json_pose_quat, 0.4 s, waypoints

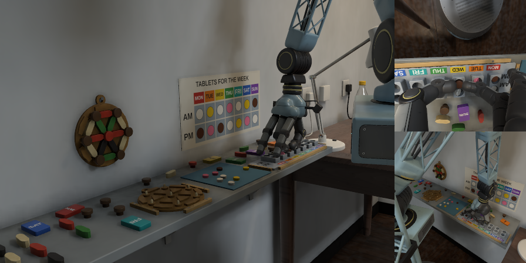R 367 -315 29, 4 11 -99, 40 91 12, 10, tips 0 -19 158, 30 109 169, 0 14 160, -30 109 169. Camera 169 947 340, 37 -91 -19, -93 -37 -4
{"arm": {"position": [0.367, -0.315, 0.029], "rotation": [0.009, 0.206, 0.977, 0.057], "gripper": 0.010, "thumb": [0.000, -0.019, 0.158], "index": [0.030, 0.109, 0.169], "middle": [0.000, 0.014, 0.160], "ring": [-0.030, 0.109, 0.169]}}

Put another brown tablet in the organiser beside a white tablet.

{"arm": {"gripper": 0.012, "thumb": [0.000, -0.020, 0.158], "middle": [0.000, 0.015, 0.160]}}
